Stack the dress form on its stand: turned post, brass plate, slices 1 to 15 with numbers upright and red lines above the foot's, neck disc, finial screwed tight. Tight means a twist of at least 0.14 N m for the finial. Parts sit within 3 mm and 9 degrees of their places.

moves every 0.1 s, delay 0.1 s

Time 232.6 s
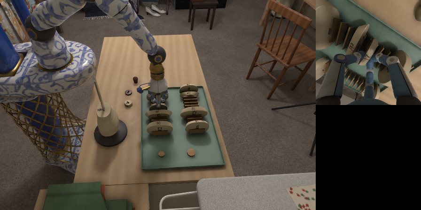C549 R498686413502599483496517599008t500484645i505508642m495509641e444562429

R499472499i478482479
R496464502501504501500t500525485i479482480m521482481
R490461505502510503500i479482481m520483482
R483464508503517505500t500524486i480483482m519483483
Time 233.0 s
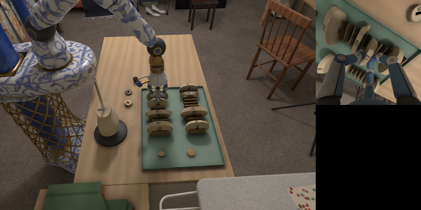C549 R496672414499599485503515599008t500484645i505509642m495509642e437553430

R476469512505524506500
R470473515506530508500t500523487i481483483m519484484
R468476515507532509500m518484484
R469477514507533509500
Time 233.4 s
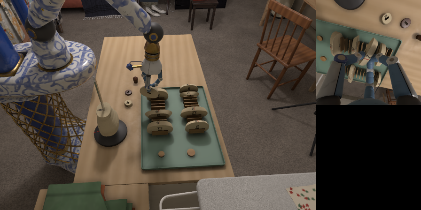C549 R483660420486599496542510590008t500484645i505509642m495509642e430546432

R468477512508533510500
R469478510508532510500t500522488i482484484m518484485
R470479509508532510500
R471479508508532510500
